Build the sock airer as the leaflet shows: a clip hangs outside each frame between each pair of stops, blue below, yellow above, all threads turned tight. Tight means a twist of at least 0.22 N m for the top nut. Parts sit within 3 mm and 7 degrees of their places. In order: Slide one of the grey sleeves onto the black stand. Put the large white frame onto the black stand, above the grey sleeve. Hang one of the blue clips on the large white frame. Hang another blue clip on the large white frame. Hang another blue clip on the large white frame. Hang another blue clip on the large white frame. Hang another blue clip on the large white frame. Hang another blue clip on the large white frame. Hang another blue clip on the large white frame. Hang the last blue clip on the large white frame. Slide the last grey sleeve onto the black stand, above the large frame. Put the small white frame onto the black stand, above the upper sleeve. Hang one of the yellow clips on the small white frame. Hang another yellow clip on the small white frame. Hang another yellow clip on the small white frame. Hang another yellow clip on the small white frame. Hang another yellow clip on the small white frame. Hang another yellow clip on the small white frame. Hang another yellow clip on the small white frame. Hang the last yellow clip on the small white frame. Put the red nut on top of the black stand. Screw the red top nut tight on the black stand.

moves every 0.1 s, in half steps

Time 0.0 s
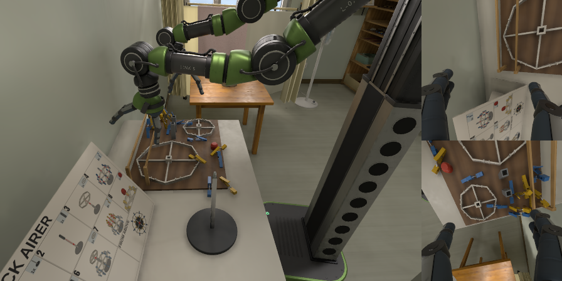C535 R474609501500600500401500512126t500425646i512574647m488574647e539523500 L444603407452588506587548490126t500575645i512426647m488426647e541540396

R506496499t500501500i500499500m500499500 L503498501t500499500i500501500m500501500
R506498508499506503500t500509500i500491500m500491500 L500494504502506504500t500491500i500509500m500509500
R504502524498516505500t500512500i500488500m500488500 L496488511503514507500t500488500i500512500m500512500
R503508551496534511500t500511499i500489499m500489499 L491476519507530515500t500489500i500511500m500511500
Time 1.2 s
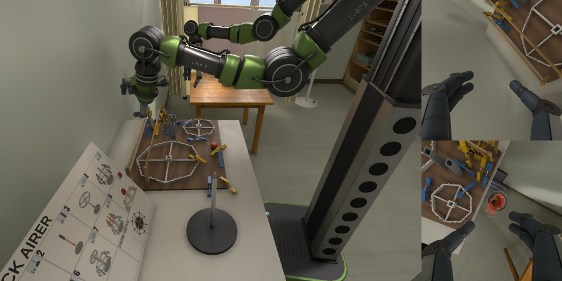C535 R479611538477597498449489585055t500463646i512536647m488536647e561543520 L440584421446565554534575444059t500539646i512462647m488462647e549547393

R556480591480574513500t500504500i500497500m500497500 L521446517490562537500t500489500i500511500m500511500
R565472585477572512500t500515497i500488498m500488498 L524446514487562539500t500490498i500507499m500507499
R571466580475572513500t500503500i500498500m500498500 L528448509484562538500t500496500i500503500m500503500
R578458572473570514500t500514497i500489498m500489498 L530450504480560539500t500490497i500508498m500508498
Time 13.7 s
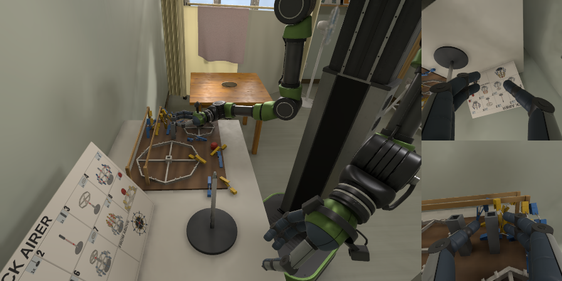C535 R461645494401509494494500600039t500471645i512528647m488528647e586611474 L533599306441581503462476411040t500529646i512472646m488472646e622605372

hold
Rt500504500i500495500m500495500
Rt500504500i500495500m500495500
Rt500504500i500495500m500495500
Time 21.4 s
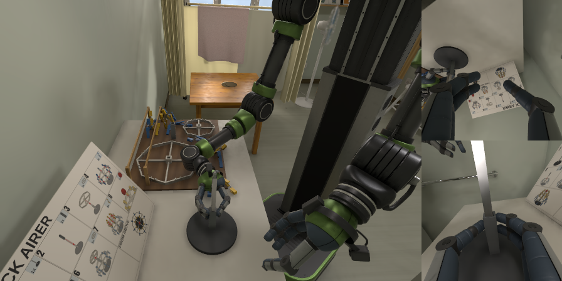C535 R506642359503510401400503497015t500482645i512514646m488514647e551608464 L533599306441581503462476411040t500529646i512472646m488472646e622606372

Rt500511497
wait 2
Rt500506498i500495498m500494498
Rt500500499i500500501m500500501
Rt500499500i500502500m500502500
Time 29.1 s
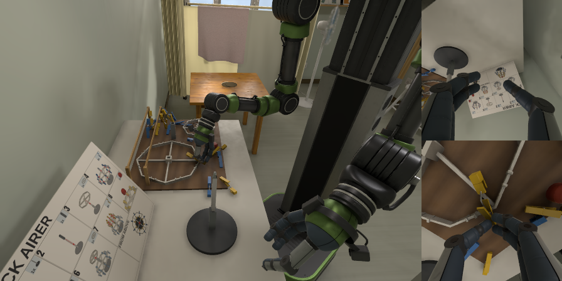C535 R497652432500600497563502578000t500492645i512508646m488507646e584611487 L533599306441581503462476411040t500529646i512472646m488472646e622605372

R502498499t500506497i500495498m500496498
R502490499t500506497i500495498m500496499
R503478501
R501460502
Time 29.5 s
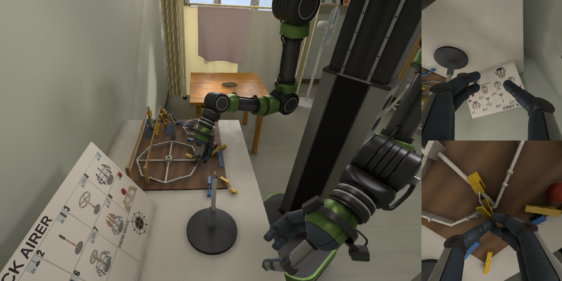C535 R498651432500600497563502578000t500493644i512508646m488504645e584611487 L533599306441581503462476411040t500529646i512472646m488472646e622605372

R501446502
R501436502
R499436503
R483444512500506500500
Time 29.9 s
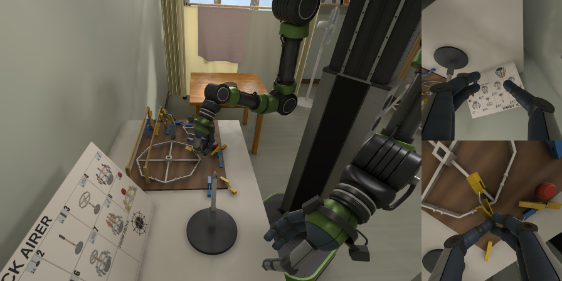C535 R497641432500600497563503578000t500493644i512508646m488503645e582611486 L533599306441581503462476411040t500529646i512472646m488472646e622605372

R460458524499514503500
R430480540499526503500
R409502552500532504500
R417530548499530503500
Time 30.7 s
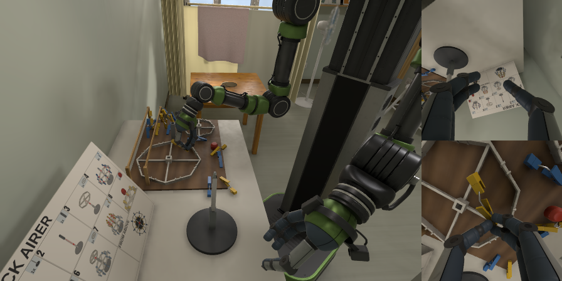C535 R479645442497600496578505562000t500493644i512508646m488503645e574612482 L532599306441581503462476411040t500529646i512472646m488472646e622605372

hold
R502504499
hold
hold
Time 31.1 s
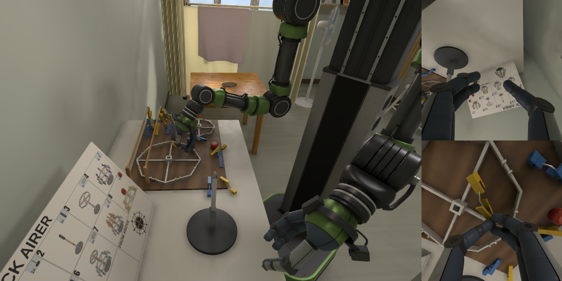C535 R479647442496600497578505562000t500493644i512508646m488503645e575612482 L533599306441581503462476411040t500529646i512472646m488472646e622605372

R503504501
R503510501
R501520502
R501526502
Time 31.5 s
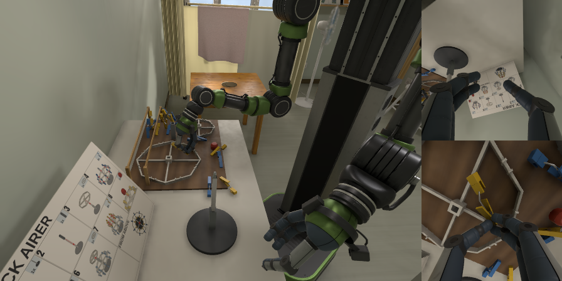C535 R479649442496600497578505562000t500493644i512508646m488503645e575612482 L533599306441581503462476411040t500529646i512472646m488472646e622605372

R501528502
R503526501
R503518501
R503512501
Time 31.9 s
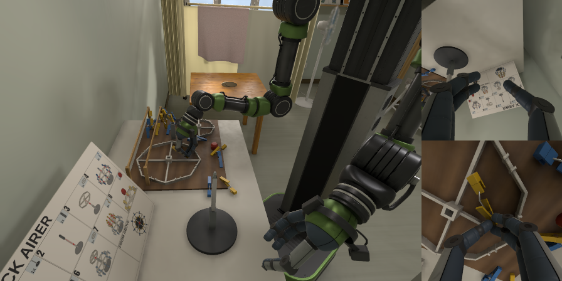C535 R479654442496600497578505562000t500493644i512508646m488503645e576612482 L533599306441581503462476411040t500529646i512472646m488472646e622605372

hold
hold
hold
hold
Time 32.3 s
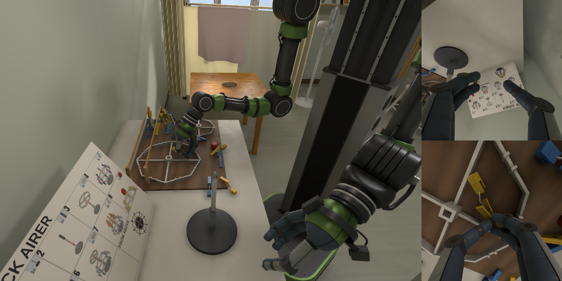C535 R479654442496600497578505562000t500493644i512508646m488503645e576612482 L533599306441581503462476411040t500529646i512472646m488472646e622605372

Rt500501499i500499499m500504500
Rt500491501i500508501m500512502
Rt500485502i500513501m500517502
Rt500485502i500513501m500515502
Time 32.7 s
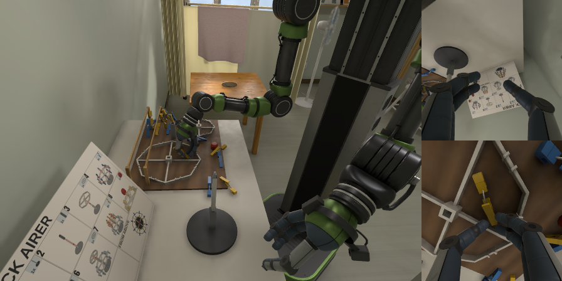C535 R479654442496600497578505562016t500483645i512516647m488516646e576612482 L533599306441581503462476411040t500529646i512472646m488472646e622605372

hold
Rt500496500m500504500
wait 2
R501492502
R501484502
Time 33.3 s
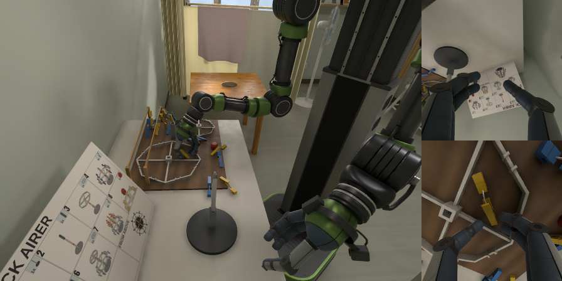C535 R479654442496600497578505562028t500476646i512522647m488522647e576612482 L533599306441581503462476411040t500529646i512472646m488472646e622605372

R501468502
R499456503
R496440502
R495434502
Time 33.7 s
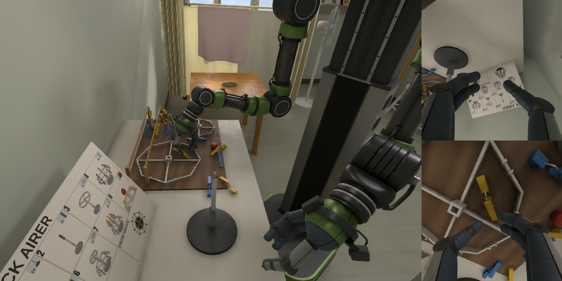C535 R479649442496600497578505562028t500476646i512522647m488522647e575612482 L533599306441581503462476411040t500529646i512472646m488472646e622605372

R495438502
R495454502
R497474503
hold
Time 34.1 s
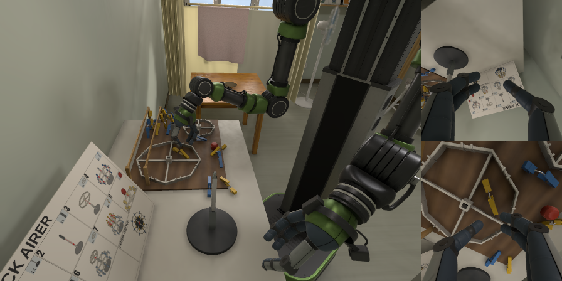C535 R478639442496600497578505562028t500476646i512522647m488522647e572612481 L533599306441581503462476411040t500529646i512472646m488472646e622605372

R501496502
hold
hold
R492496497501492493500t500492500i500508500m500508500
R478492495504482485500
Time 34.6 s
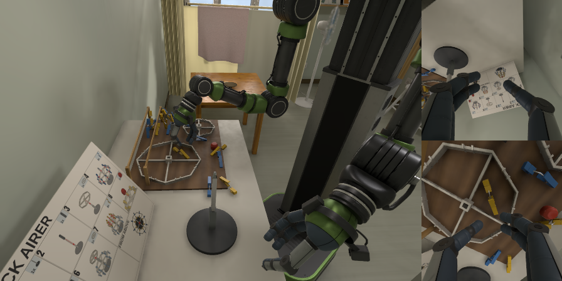C535 R477639442497600497578504563031t500475646i512524647m488523647e571612480 L533599306441581503462476411040t500529646i512472646m488472646e622605372

R458488488505466476500t500494500
R441486487505454467500
R434482484501444464500
R429478484497438464500
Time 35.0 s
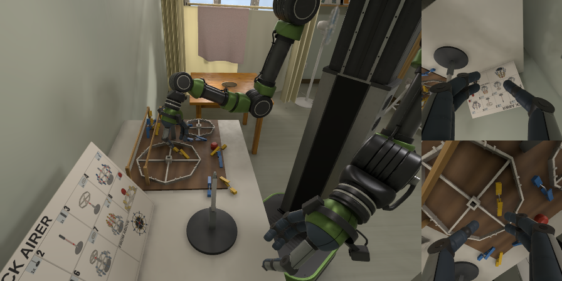C535 R469637440514599501559490580044t500469646i512530647m488530647e550609475 L533599306441581503462476411040t500529646i512472646m488472646e622605372

R431478483491436465500
R432478485485436467500
R432478485480436470500
R436480485476440476500
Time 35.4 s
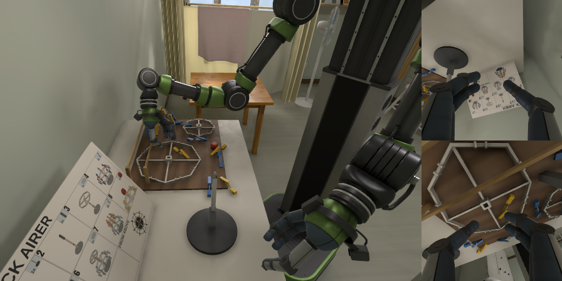C535 R457633437534594504522488597044t500469646i512530647m488530647e525597471 L532599306441581503462476411040t500529646i512472646m488472646e622606372

R449484488476450480500
R465488491481466487500
R482492495488480492500
hold
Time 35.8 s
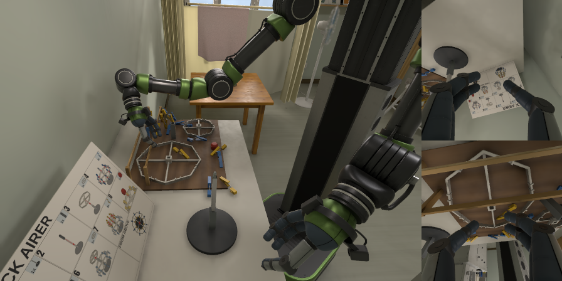C535 R449631435542591502497499600044t500469646i512530647m488530647e510586469 L532599306441581503462476411040t500529646i512472646m488472646e622606372

hold
hold
hold
R504506500
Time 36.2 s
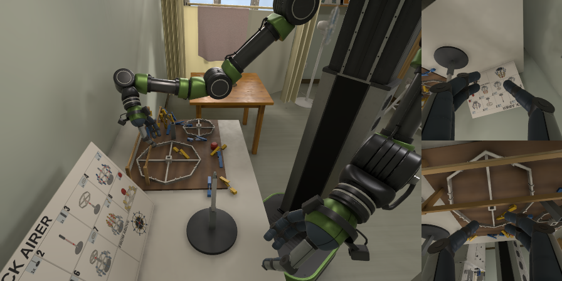C535 R449631435542591502496500600044t500469646i512530647m488530647e510586469 L533599306441581503462476411040t500529646i512472646m488472646e622606372

R510514502
R519532503
R528546503
R534558502
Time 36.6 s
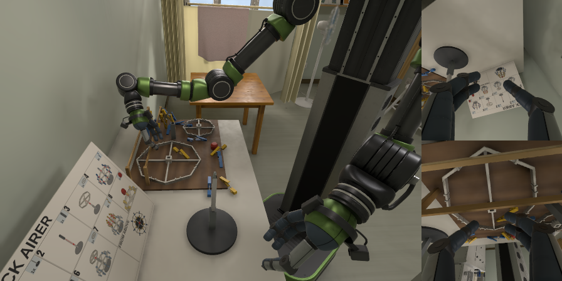C535 R451636435542591502496500600044t500469646i512530647m488530647e512588469 L532599306441581503462476411040t500529646i512472646m488472646e622606372

R536566501
R534568502
R534566502
R529556500
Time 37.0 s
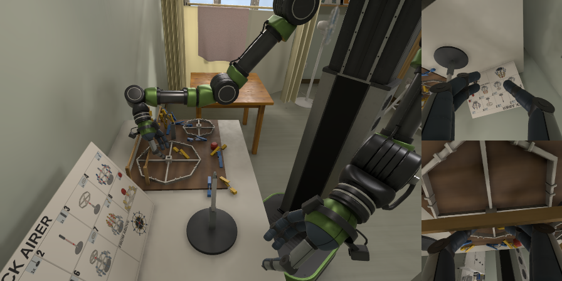C535 R456646436542591502496500600044t500469646i512530647m488530647e517592470 L533599306441581503462476411040t500529646i512472646m488472646e622606372

R524546500
R518530501
R512518501
R507508501
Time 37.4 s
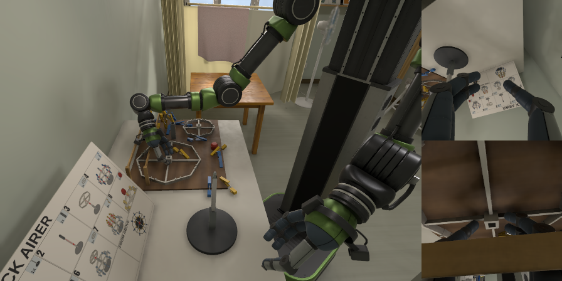C535 R460654436542591502496500600044t500469646i512530647m488530647e520594470 L532599306441581503462476411040t500529646i512472646m488472646e622606372

hold
hold
Rt500505500i500496500m500496500
Ri500495500m500495500
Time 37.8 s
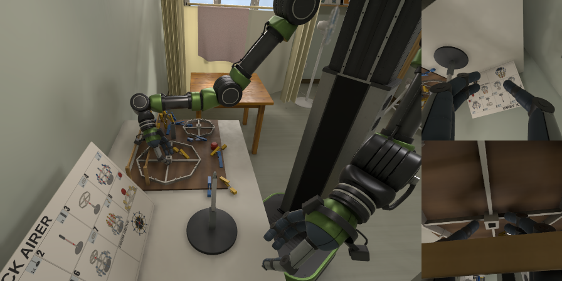C535 R460654436542591502496499600043t500469646i512530646m488529647e520594470 L533599306441581503462476411040t500529646i512472646m488472646e622605372

Rt500505500m500495500
Rt500505500i500495500m500495500
Rt500505500i500495500m500495500
Rt500506500m500495500
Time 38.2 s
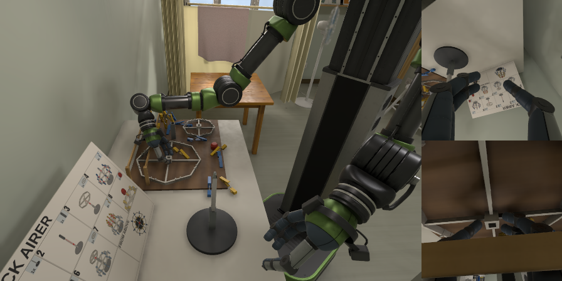C535 R460654436542591502496500600032t500475646i512526646m488522647e520594470 L533599306441581503462476411040t500529646i512472646m488472646e622606372

Rt500506500i500496500m500495500
Rt500506500i500496500m500495500
R503504503500500500500t500506500i500496501m500498500
Rt500506500i500496501m500500499
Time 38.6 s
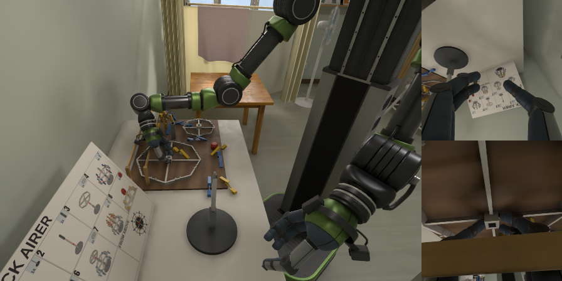C535 R460654436542591502496500600023t500481646i512522647m488519647e520594470 L533599306441581503462476411040t500529646i512472646m488472646e622606372

Rt500503499i500496500
Rt500501500i500495500
Rt500500499i500494500
Rm500501500
Rt500505499i500498500m500499500
Rt500511497i500495498m500494499
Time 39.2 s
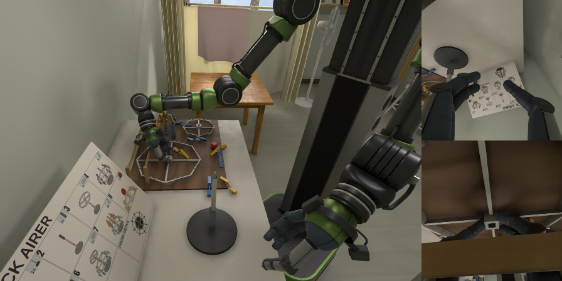C535 R460654436542591502496500600021t500481646i512519647m488520646e520594470 L533599306441581503462476411040t500529646i512472646m488472646e622606372

Rt500517494i500490496m500489497
Rt500517493i500488495m500489496
R503502503i500487495m500489496
R503494503
R503484503
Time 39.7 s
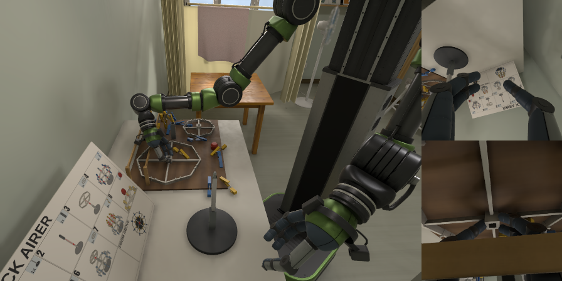C535 R460654436542591502496500600018t500483645i512519646m488519646e520595470 L532599306441581503462476411040t500529646i512472646m488472646e622606372

R505466502
R507454501t500510496i500491497m500493498
R521456502
R536466501t500512496i500490497m500491498
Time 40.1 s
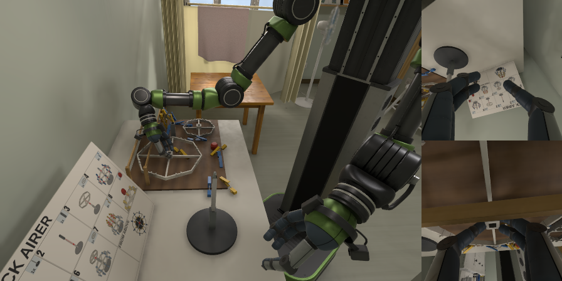C535 R462648436542591502496500600019t500483645i512519646m488519646e522596471 L532598306441581503462476411040t500529646i512472646m488472646e622606372

R552480503t500514495i500488496m500490497
R561490503t500515494i500487495m500488496
R565496504
R563496504
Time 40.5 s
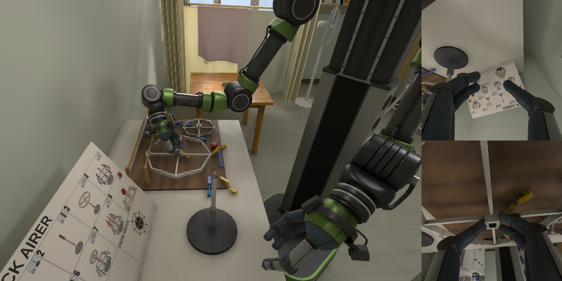C535 R471646436542591502496500600018t500483645i512519646m488519646e531601472 L532599306441581503462476411040t500529646i512472646m488472646e622606372

R556488503
R545478502
R532464492499498498500
R528452479497496499500
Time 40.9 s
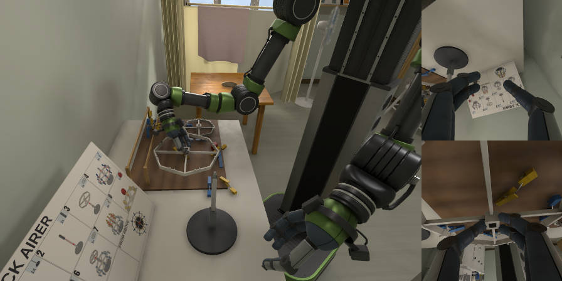C535 R479642436542591502495500600018t500483645i512519646m488519646e538605473 L533599306441581503462476411040t500529646i512472646m488472646e622606372

R537446451495490498500
R552444422492486497500
R567442400489482494500
R573434390487480495500
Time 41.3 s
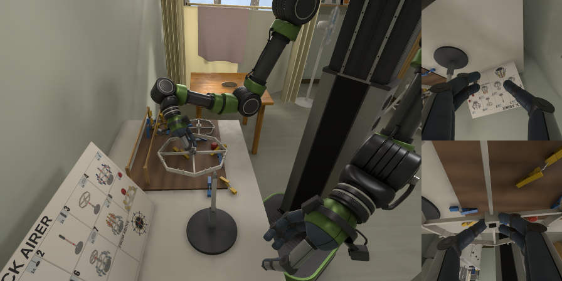C535 R488632422543590501487505599018t500483645i512519646m488519646e540605470 L532599306441581503462476411040t500529646i512472646m488472646e622606372

R572422391485482496500
R560408399483488497500
R533392413484498498500
R501378429487508501500
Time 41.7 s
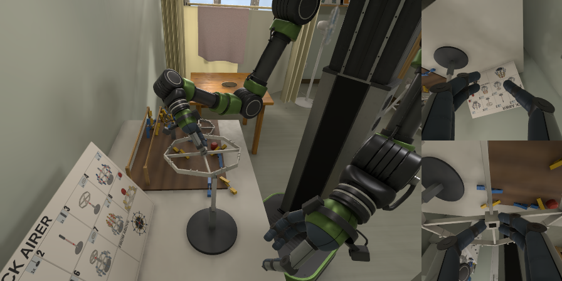C535 R497616405544590496481514597018t500483645i512519646m488519646e540604463 L533599306441581503462476411040t500529646i512472646m488472646e622606372

R464374450491518504500
R433374469494526505500
R412382480496534506500
R402388483499536507500
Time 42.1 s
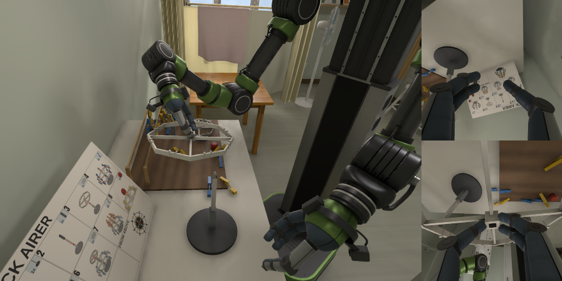C535 R488598399541591488493517598018t500483645i512519646m488519646e528597457 L533599306441581503462476411040t500529646i512472646m488472646e622606372

R414402464505534506500
R439416437508528503500
R484442406513516499500
R529468384514504498500
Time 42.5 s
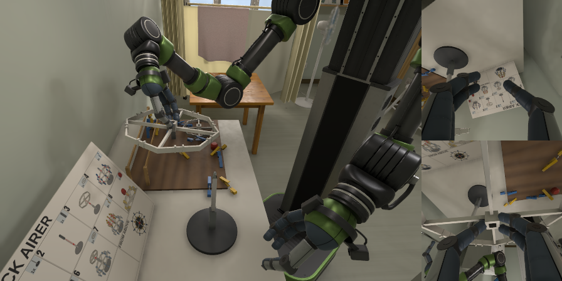C535 R476582387537592486510511599018t500483645i512519646m488519646e517586449 L532599306441581503462476411040t500529646i512472646m488472646e622606372

R570494377514492496500
R594510383512486497500
R610518394511482495500
R616524406511480495500
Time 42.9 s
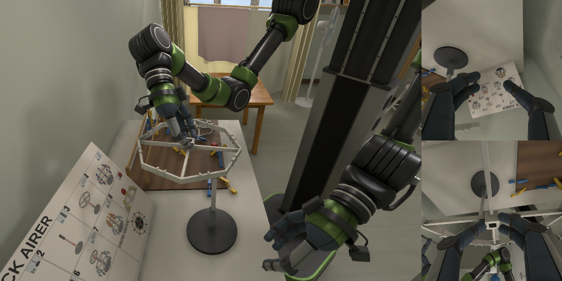C535 R489583369540592495504504600018t500483645i512519646m488519646e522582436 L533599306441581503462476411040t500529646i512472646m488472646e622606372

R606530424509482496500
R586536444507486497500
R554534469
R527528486499496498500
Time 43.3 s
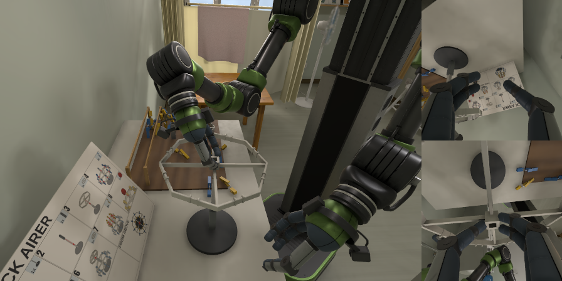C535 R505589358542591504494498600018t500483645i512519646m488519646e529583430 L533599306441581503462476411040t500529646i512472646m488472646e622606372

R508516499
hold
R502502504500500500500t500514495m500488495
hold
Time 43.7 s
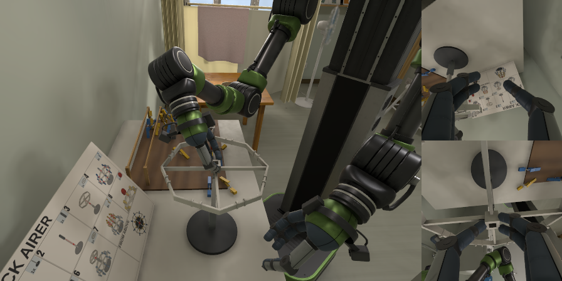C535 R506592357542591503494499600018t500483645i512519646m488518646e530584430 L533599306441581503462476411040t500529646i512472646m488472646e622606372

hold
R501500502500498500500
R499504503
R499512503
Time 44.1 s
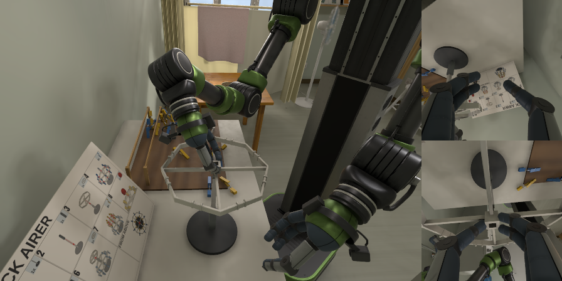C535 R506592357542590504493499600018t500483645i512519646m488518646e530584430 L533599306441581503462476411040t500529646i512472646m488472646e622606372

R500520504502498499500
R502526504
R501528502
R501526502
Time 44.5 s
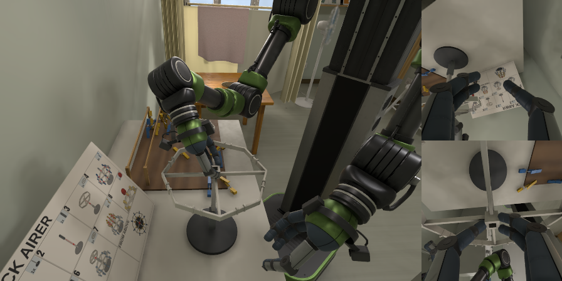C535 R506597357543590505492498600018t500483645i512519646m488518646e531585431 L533599306441581503462476411040t500529646i512472646m488472646e622606372

R501526502
R502538504
R502554504
R502572504
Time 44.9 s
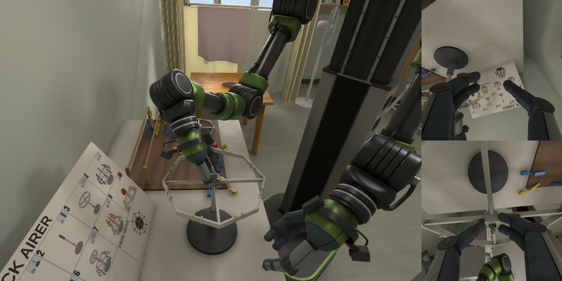C535 R506605357543590505492498600018t500483645i512519646m488518646e532587433 L533599306441581503462476411040t500529646i512472646m488472646e622606372

R501580502
R501586502
R501586502
R501580502
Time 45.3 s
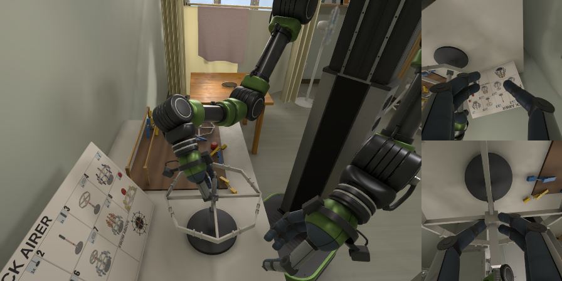C535 R506620357543590505492498600018t500483645i512519646m488518646e535590436 L533599306441581503462476411040t500529646i512472646m488472646e622606372

R502572504
R501554502498500501500
R501538502
R501522502
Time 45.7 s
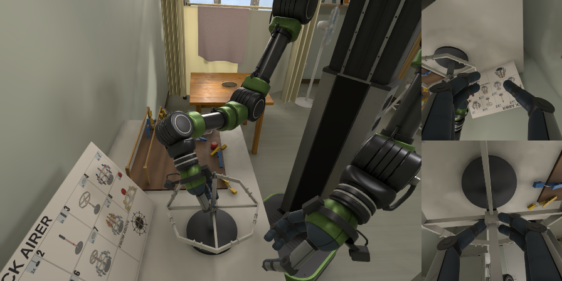C535 R506629357543590505492498600018t500483645i512519646m488518646e536592437 L533599306441581503462476411040t500529646i512472646m488472646e622606372

R503512503
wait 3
R501500502t500507498i500493498m500494498
Rt500501500i500499500m500499500
Rt500498500i500502500m500501500
Rt500497500i500503500m500503500
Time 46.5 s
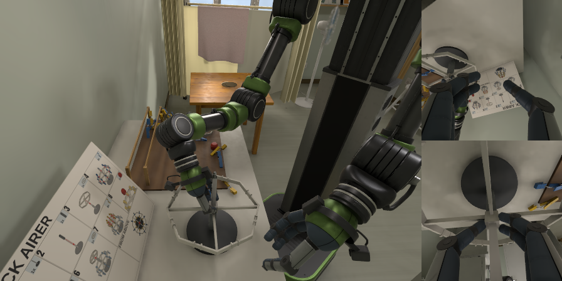C535 R506631357543590505492499600021t500482645i512520647m488519646e536592438 L533599306441581503462476411040t500529646i512472646m488472646e622606372

Rt500496500i500504500m500504500
Rt500490500i500508500m500508500
Rt500486500i500509500m500508500
Rt500486500i500506500
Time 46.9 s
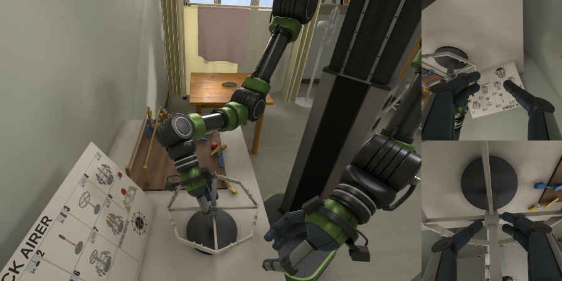C535 R506631357543590505492499600036t500473645i512527647m488526646e536592438 L533599306441581503462476411040t500529646i512472646m488472646e622606372

Rt500490500
Rt500494500
R498492501
R494484501t500499500
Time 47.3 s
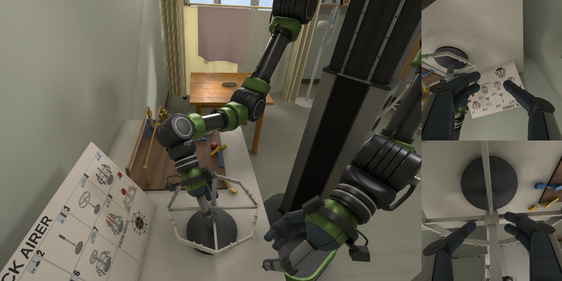C535 R506631357543590505492498600049t500463645i512530647m488529646e536592438 L533599306441581503462476411040t500529646i512472646m488472646e622606372

R487468501t500503500
R479452503t500505500
R467436515501502502500
R454426534500504504500t500503500
